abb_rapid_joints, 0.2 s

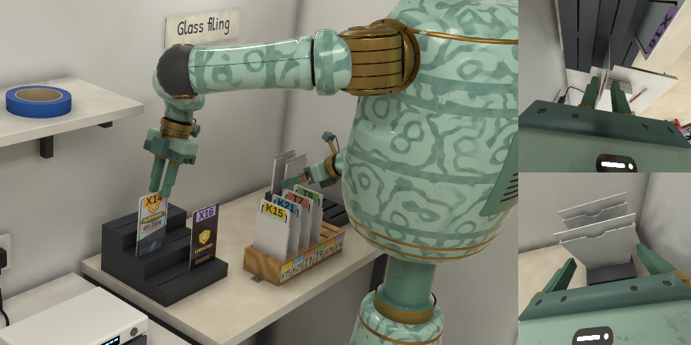R joints 11 -1 18 65 46 -28 137, 542 -308 86, 84 5 -54, 5 -100 -1, 110. L joints 79 33 -106 81 102 -94 -5, 482 259 220, -1 26 -97, -100 -6 0, 24. Torso joints 529. Base. Camera -607 1243 875, 59 -71 -38, -74 -67 10
T_ROB_R: MoveAbsJ [11.1,-0.9,17.5,64.5,45.8,-27.8,136.6], vmax, fine, tool0;
T_ROB_R: g_MoveTo 109.5;
T_ROB_L: MoveAbsJ [78.7,33.0,-105.9,80.6,101.5,-93.8,-5.2], vmax, fine, tool0;
T_ROB_L: g_MoveTo 23.9;
Set_torso [528.7];
Set_base [0.0,0.0,0.0];

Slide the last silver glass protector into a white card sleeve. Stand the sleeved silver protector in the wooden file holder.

T_ROB_R: MoveAbsJ [13.8,0.1,16.3,59.5,47.2,-25.1,134.4], vmax, fine, tool0;
T_ROB_L: MoveAbsJ [76.6,32.1,-106.0,78.7,99.1,-91.8,-5.9], vmax, fine, tool0;
Set_base [0.1,-0.2,0.0];
